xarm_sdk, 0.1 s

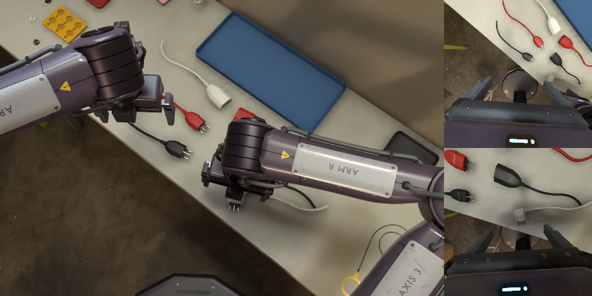R 394 -115 100, -3 5 -100, -22 -98 -4, 110. L 483 70 250, 0 0 -100, 0 -100 0, 110. Camera 171 -94 977, 33 1 -94, 4 -100 0
right.set_servo_cartesian([394.0, -114.5, 100.3, -177.6, 2.1, -12.5])
right.set_gripper_position(850)
left.set_servo_cartesian([482.6, 70.4, 250.0, -179.9, 0.1, -0.1])
left.set_gripper_position(850)

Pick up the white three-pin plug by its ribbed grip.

right.set_servo_cartesian([396.8, -119.3, 100.1, -179.4, 0.4, -9.4])
left.set_servo_cartesian([482.7, 70.3, 249.6, -180.0, 0.0, -0.1])
